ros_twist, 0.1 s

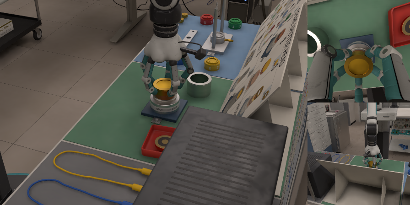R 621 99 78, 0 0 -100, -92 -40 0, 56, tips 0 -36 146, 34 -11 146, 21 29 146, -21 29 146, -34 -11 146. Base. Camera 902 -790 664, -27 78 -57, 95 33 -1

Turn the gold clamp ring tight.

twist: {linear: {x: 0.004, y: 0.002, z: 0.001}, angular: {x: 0.00, y: 0.00, z: -0.08}}
gripper: {position: 0.043}
thumb: {thumb_x: 0.000, thumb_y: -0.045, thumb_z: 0.015}
index: {index_x: 0.056, index_y: -0.021, index_z: 0.020}
middle: {middle_x: 0.041, middle_y: 0.050, middle_z: 0.020}
ring: {ring_x: -0.035, ring_y: 0.055, ring_z: 0.020}
little: {little_x: -0.061, little_y: -0.015, little_z: 0.020}
cmd_vel: {linear: {x: 0.000, y: 0.000}, angular: {z: 0.00}}
